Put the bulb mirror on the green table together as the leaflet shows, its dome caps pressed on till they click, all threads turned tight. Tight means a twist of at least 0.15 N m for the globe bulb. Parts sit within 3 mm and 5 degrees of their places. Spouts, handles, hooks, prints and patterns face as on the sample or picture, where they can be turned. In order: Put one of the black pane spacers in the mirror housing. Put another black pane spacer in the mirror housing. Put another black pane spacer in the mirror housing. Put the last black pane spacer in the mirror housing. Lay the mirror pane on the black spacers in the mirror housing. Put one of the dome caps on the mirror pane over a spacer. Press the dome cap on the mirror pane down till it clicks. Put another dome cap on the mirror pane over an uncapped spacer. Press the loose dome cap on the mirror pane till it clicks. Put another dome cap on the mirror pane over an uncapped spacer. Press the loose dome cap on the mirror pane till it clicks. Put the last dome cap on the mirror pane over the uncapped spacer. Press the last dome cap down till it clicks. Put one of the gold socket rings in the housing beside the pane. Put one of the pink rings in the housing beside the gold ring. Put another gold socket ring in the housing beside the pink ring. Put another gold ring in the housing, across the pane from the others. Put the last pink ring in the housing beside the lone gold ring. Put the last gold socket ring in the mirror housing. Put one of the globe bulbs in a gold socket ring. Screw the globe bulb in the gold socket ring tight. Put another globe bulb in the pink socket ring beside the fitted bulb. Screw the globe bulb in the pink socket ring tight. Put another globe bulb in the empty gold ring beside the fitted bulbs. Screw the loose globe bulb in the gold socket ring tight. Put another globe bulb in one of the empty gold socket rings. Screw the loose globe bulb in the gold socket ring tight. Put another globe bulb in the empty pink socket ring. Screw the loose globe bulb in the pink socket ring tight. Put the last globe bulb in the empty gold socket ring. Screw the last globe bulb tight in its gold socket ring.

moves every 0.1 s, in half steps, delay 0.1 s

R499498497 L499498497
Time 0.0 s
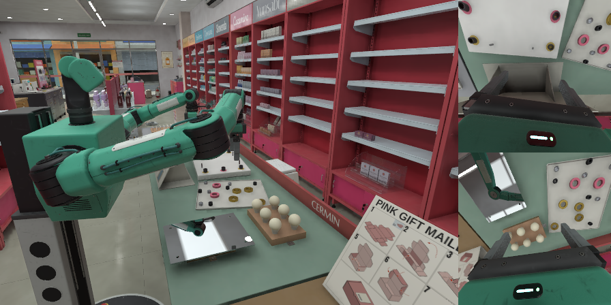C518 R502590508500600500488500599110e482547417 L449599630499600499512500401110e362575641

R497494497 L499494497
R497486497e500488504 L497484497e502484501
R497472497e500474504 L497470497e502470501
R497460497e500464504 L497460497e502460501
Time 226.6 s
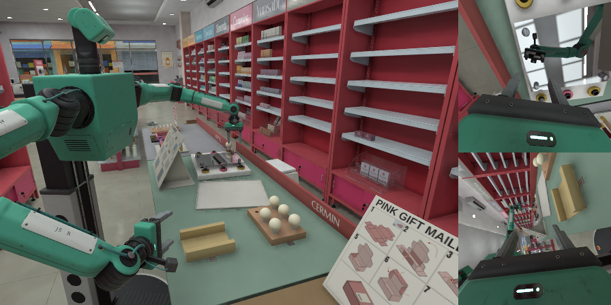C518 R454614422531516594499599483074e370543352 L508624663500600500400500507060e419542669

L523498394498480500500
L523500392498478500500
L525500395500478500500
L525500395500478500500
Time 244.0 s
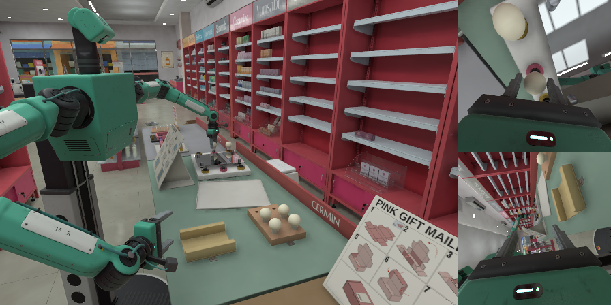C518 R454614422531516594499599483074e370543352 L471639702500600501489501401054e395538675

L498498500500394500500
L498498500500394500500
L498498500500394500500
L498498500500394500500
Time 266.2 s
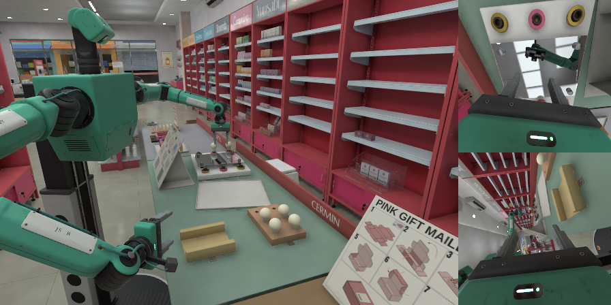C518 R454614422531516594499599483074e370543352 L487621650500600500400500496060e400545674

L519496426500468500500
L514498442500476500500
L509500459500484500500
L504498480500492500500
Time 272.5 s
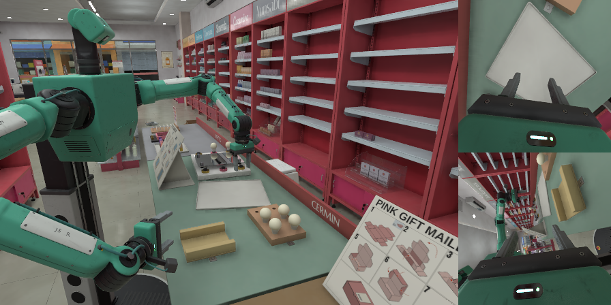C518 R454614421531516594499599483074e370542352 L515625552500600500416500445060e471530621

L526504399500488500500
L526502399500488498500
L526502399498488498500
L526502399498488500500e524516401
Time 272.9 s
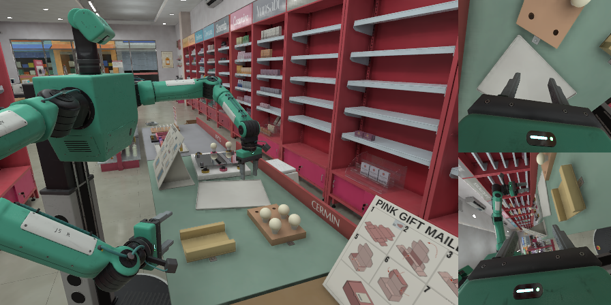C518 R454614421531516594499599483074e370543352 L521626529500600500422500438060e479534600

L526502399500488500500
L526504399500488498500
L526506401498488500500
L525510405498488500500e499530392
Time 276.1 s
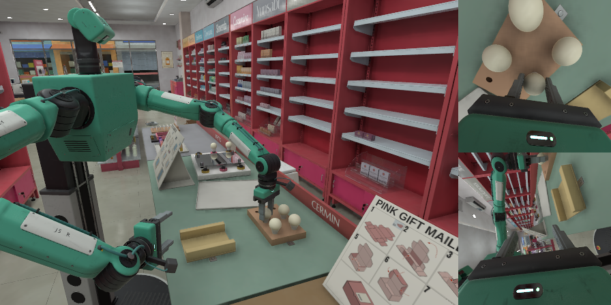C518 R454614421531516594499599483074e370543352 L533648488499600501433500426044e478556554

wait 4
L497498504
hold
hold
L497498504
hold
hold
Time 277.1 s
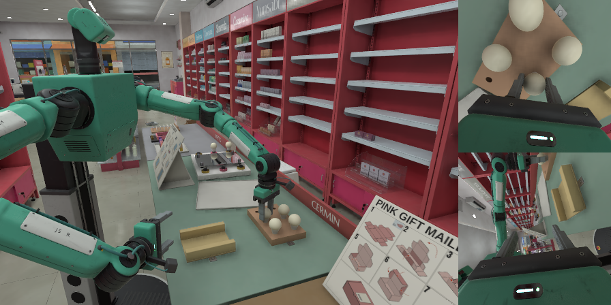C518 R454614421531516594499599483074e370543352 L533648489499600500433500426044e478556555

L497480504
L497460504
L498442502
L495432503
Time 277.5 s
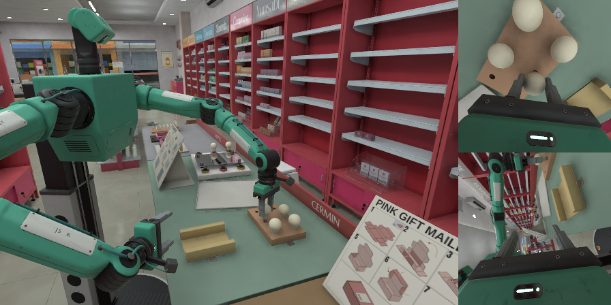C518 R454614421531516594499599483074e370543352 L533641489499600500433500426044e479552557

L494416511e510444522
L490408523502498500500e511434532
L480426545502486500500e511446555
L470460568500472500500e509458577
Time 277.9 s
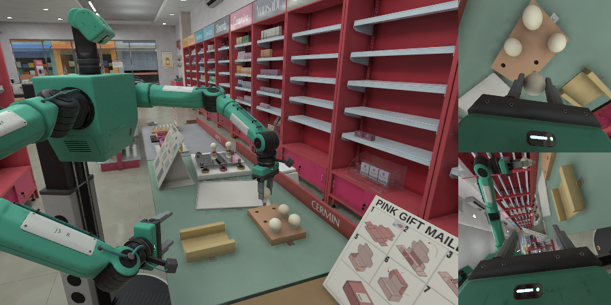C518 R454615421531516594499599483074e370543352 L531624493500600501436501423044e482539567

L464482587498464500500
L460496599500462502500
L458502600500464502500
L458502600500462500500e488482591
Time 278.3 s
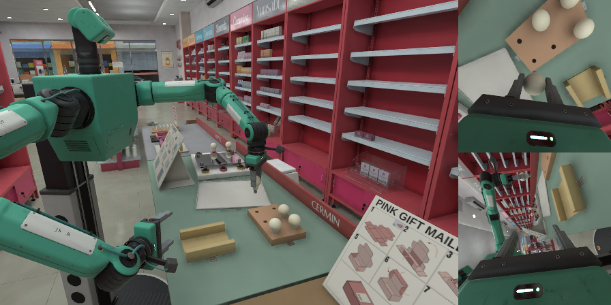C518 R454614421531516594499599483074e370543352 L521622516500600500463500407044e481532589

L458502600500462500500e482478588
L458500600500464502500e476478589
L458500600500464502500
L458502600500462502500
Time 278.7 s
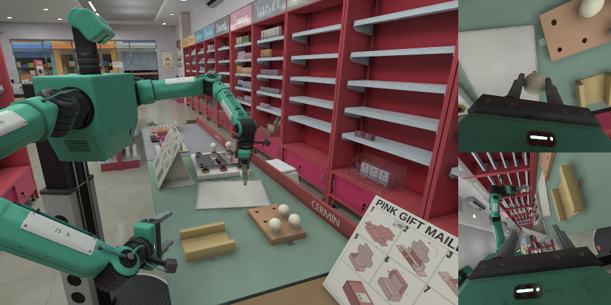C518 R454614421531516594499599483074e370543352 L514623534500600500487500401044e476527610

L458502600502462500500
L458502600502462500500e459488580
L458500600500462500500e453490581
L458500600500464500500e447494582
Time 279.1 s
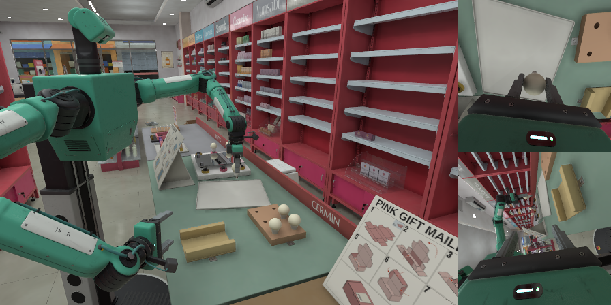C518 R454614421531516594499599483074e370543352 L505623556500600500516500401044e466525629

L458502600500464502500e444498577
L460502599500462502500e434516584
L460502599500462500500e423528588
L458502600500464500500
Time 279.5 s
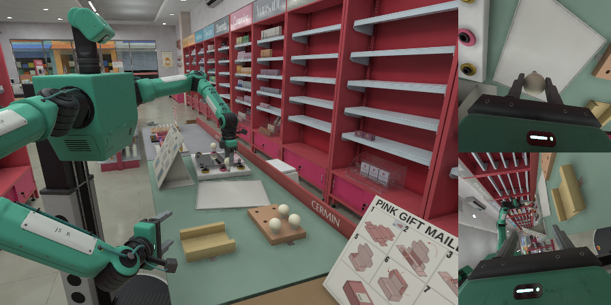C518 R454614421531516594499599483074e370542352 L495624580500600499546500411044e451527648

L458502600500464500500
L458502598500462500500e411524565
L459500596502462500500e406528562
L460500599502464500500e405522554
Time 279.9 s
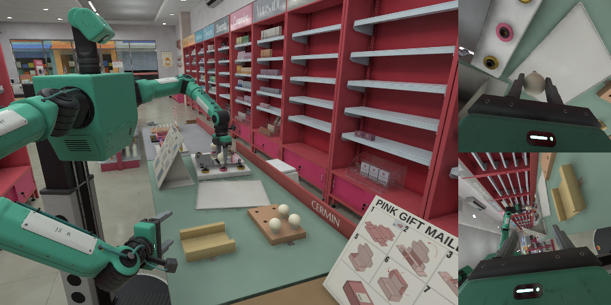C518 R454614421531516594499599483074e370543352 L486624599500600500567500425044e431532663

L460500599500464500500e407510542
L458502600500462500500
L458502598500462500500
L458502598500462500500
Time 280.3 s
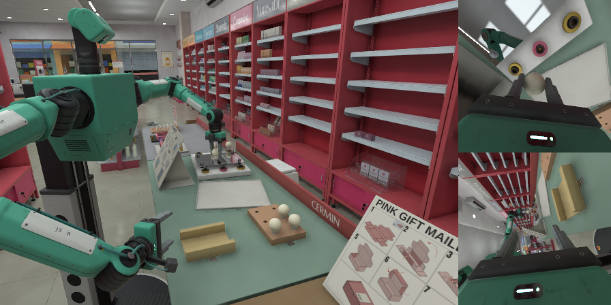C518 R454614421531516594499599483074e370543352 L477625620500600499585500447044e408536673

L460502599500464500500
L460502599502464500500
L460502597502464500500
L460500597500462500500
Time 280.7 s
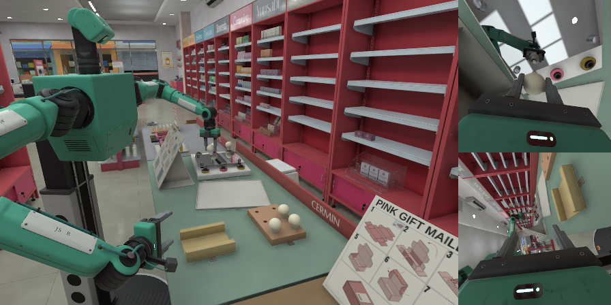C518 R454614422531516594499599483074e370543352 L468626644500600499597500476044e388539676

L458500598500462500500e427516499
L458502598500462500500e431514498
L458502598500464500500e440512495
L458500598502464500500e444510494
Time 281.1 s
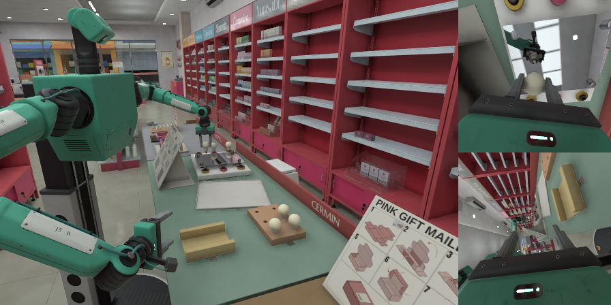C518 R454614422531516594499599483074e370543352 L458626666500600499600500504044e372542675

L460500597502462500500e450512493
L460502597500462500500e463512493
L462504589500464500500
L466506579502466500500
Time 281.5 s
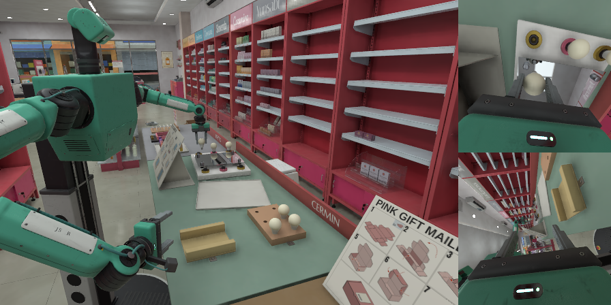C518 R454614422531516594499599483074e370543352 L450627686500600499595500532044e363544674

L472510564502472500500
L479514549502480500500
L486522534502490502500
L490526523e512504502
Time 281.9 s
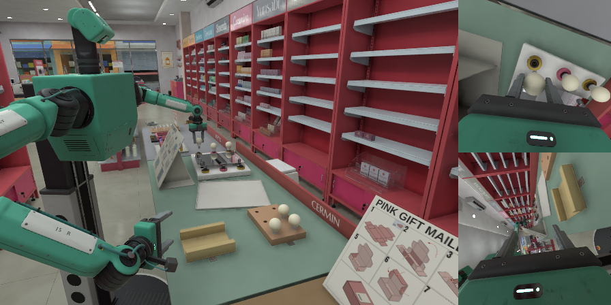C518 R454614422531516594499599483074e370543352 L446631696499600500590501544044e363544674

L494518511
hold
hold
hold
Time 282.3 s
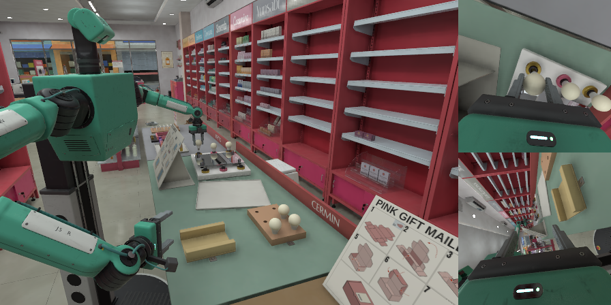C518 R454614422531516594499599483074e370543352 L446633697499600500590501544044e363544674

hold
hold
L498498498
L499498496
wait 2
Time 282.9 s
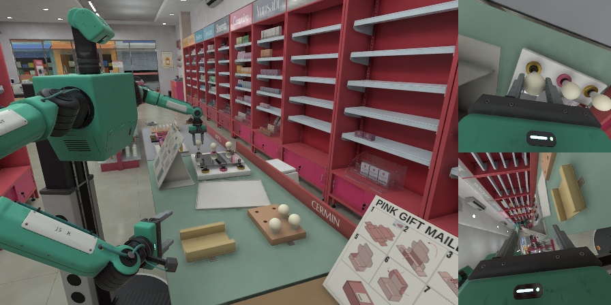C518 R454614422531516594499599483074e370543352 L446633697499600500590501543044e363544674

hold
L498506500
L496516499498500498500
L494518499
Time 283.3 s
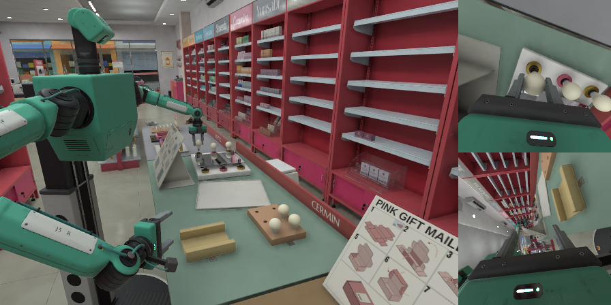C518 R454614422531516594499599483074e370543352 L446635697499600500590501543044e364544674

L496518499
L498516500
L498514500
L498508500
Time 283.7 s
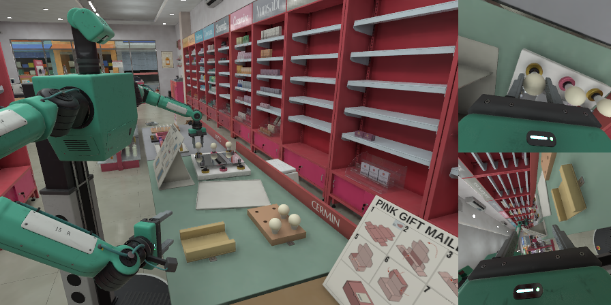C518 R454614422531516594499599483074e370543352 L445639697500600499590501544044e365544674

hold
hold
L500502500500522500500
L500502498500548500500e504502501
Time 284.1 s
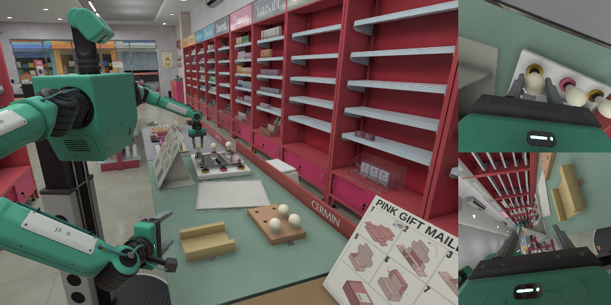C518 R454614422531516594499599483074e370543352 L445639697500600499593501538044e365544674

L500502498502574500500
L500502498502592498500e502502500
L498502498500598498500
L498502498500600500500e502500500
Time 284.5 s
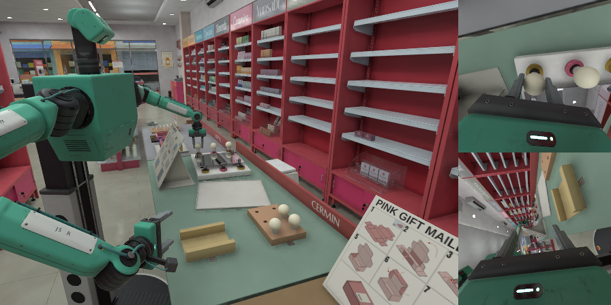C518 R454614422531516594499599483074e370543352 L445639697500600500597500477044e365544674

L498502498500602500500
L496502499500602498500e500500500
L496502499500600500500
L496502499500600500500e502498500
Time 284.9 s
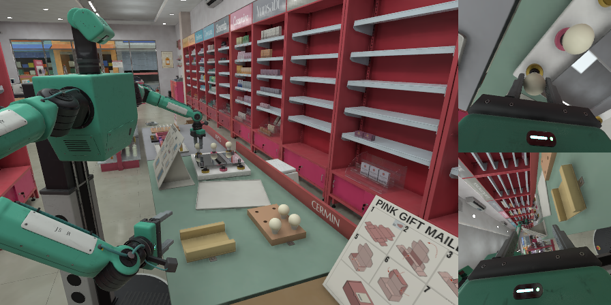C518 R454614421531516594499599483074e370543352 L446639696500600500555500416044e366543674

L496502499500602500500
L494502501500602500500e500500500
L494502501500600500500
L493502503502600500500e500502500
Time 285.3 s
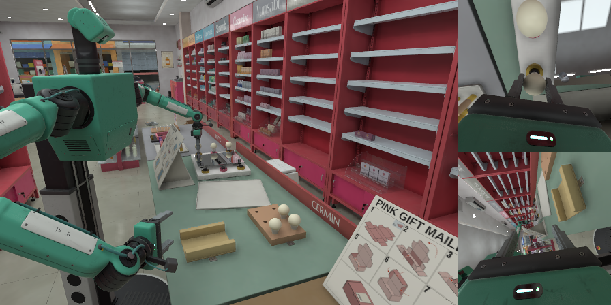C518 R454614421531516594499599483074e370543352 L446639696500600499483499401044e366543674

L493502503502602498500
L495500505502602498500
L495500505502600500500e502498500
L495500505502600498500
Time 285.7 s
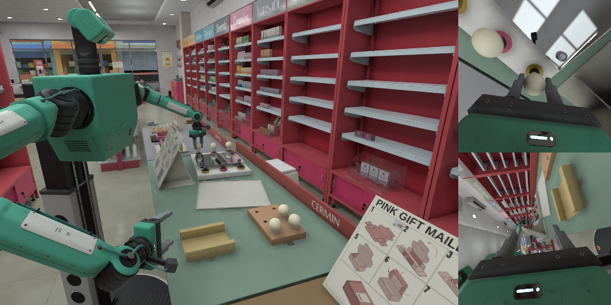C518 R454614421531516594499599483074e370543352 L446639696500600499420499440044e366543674

L497500508502600498500e500500500
L497500508502602498500e502500500
L497500508502602498500e500500500
L499500508503600496500e500500500
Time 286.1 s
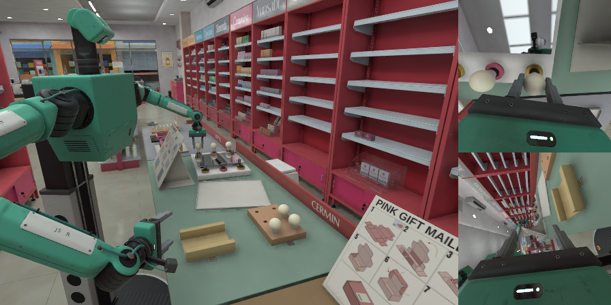C518 R454614421531516594499599483074e370543352 L445639695499600498401499511044e366542675

L499500508503600496500e498502500
L501500508503598496500e500500500
L501500508501582496500e498502500
L501500506500562498500e502500500
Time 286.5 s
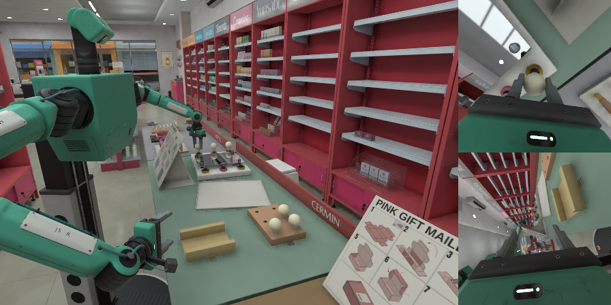C518 R454614421531516594499599483074e370543352 L445639696499600499431500572044e366542675

L501498506500534498500
L501498506500512498500
hold
hold
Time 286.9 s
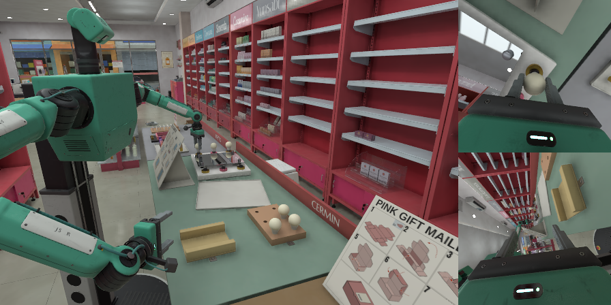C518 R454614421531516594499599483074e370543352 L445639696499600499443500582044e366542675

L503498507500500498510
hold
L500500502
hold
L496498497500486500500
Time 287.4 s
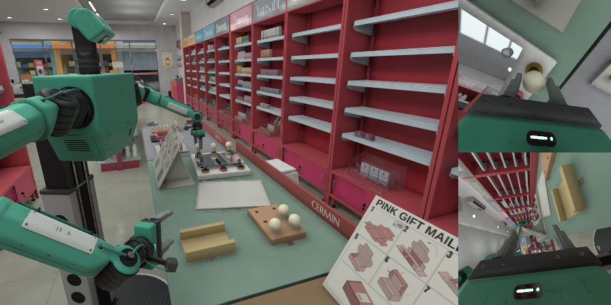C518 R454614422531516594499599483074e370543352 L445640697499600499443500582054e366542675

L498496500500464500500
L500498500500436500500e500502500
L498498500500412500500
L498498500500398500500e500502500
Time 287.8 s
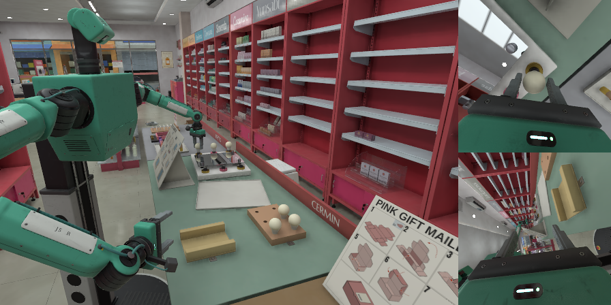C518 R454614422531516594499599483074e370543352 L445640697500600499418500557054e366542675

L498498500500394500500
L498498500500394500500e502502500
L498498500500394500500
L498498500500394500500e500504500
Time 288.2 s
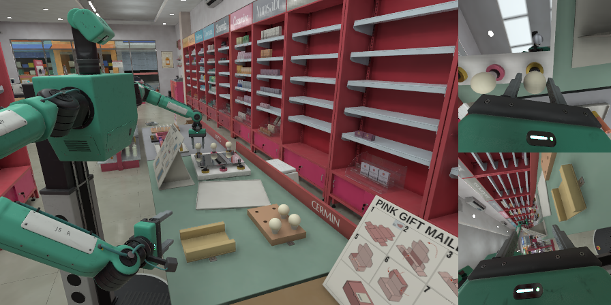C518 R454614422531516594499599483074e370543352 L445639697500600500402500481054e366542674

L498498500498394500500
L498498500498394500500e502502500
L498498500500392500500e502502500
L498498500500394500500
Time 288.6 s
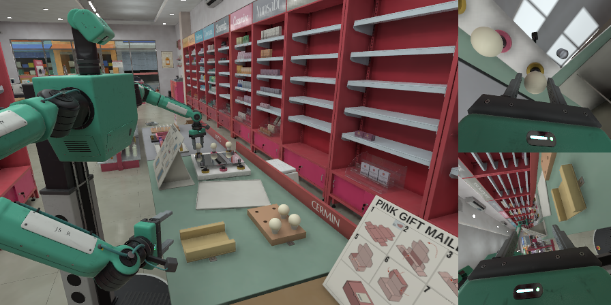C518 R454614422531516594499599483074e370543352 L445639697500600500446500416054e365543674

L498498500498394500500e502502500
L498498500498394500500e502504500
L498498500500392502500e502506500
L498498500500394502500
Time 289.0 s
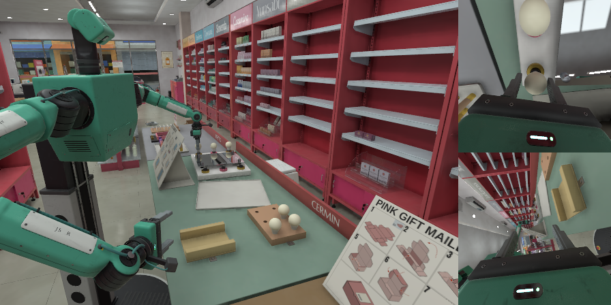C518 R454614422531516594499599483074e370543352 L445639697500600500523500403054e365543674

L500498498500394500500
L498498500500394500500e498504498
Re504496501 L498498500498394500500
L498500500498394498500e500502500
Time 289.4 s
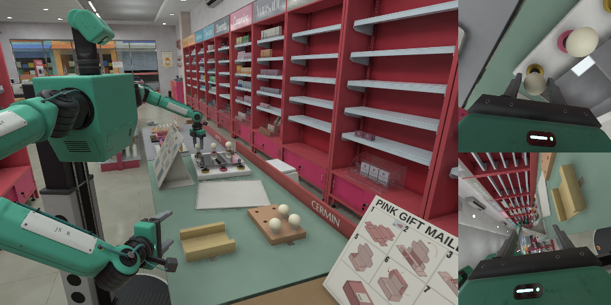C518 R454614422531516594499599483074e371543352 L445639697499600500586501449054e365545674

L496500499500392500500
L498496498500392500500e500498500
L498498498500394500500
L498498500498406500500
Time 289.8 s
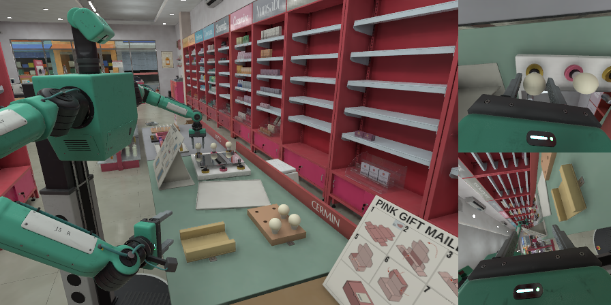C518 R454614422531516594499599483074e370543352 L445639697500600500593500536054e365544674

L498498500498424500500e502502500
L498500500500450500495
L498500500500478500500
hold
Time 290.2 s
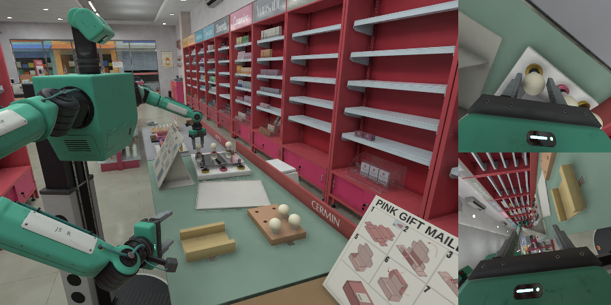C518 R454614422531516594499599483074e370543352 L445640697500600500573501569049e365544674

L498498500500500500500
L498498500500500500495
hold
L500498500500500500495
